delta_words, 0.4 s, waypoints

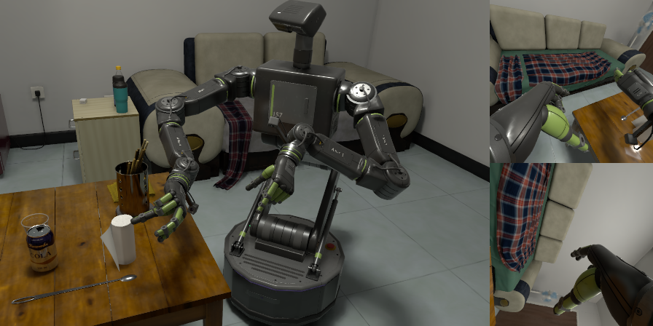R -198 555 799, -68 24 -69, 67 -19 -72, 96, tips 15 -12 123, 24 105 124, 6 106 125, -10 40 66, -21 39 60. L 51 547 940, -70 70 -16, -21 0 98, 72, tips 15 12 123, 15 -106 124, 6 -44 75, -10 -40 66, -21 -39 60. Camera 1323, 2 43 90, 100 -5 0

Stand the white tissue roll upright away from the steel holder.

R right 1 up 45t500500500i499500500m500500500r500500500l500500500 L up 44 tipaway 0 close 1t500500500i500500500m500501501r500500500l500500500
